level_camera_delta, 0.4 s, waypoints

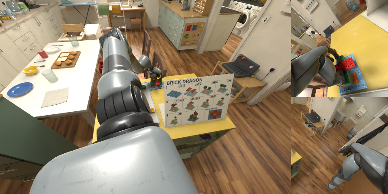R 547 192 75, 0 100 0, 95 0 33, 96, tips 17 -13 122, 29 106 123, 6 107 125, -18 107 121. L 91 595 703, 0 100 0, -90 0 -43, 14, tips 17 -24 108, 26 -65 109, 6 -45 64, -14 -42 56. Base. Head 71 49. Camera 1512, 0 75 66, 100 0 0

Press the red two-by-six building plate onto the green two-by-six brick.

R500500500t500500500i500500500m500500500r500500500 L500500500500500500499t500501500m500500500r500500500 B500500500
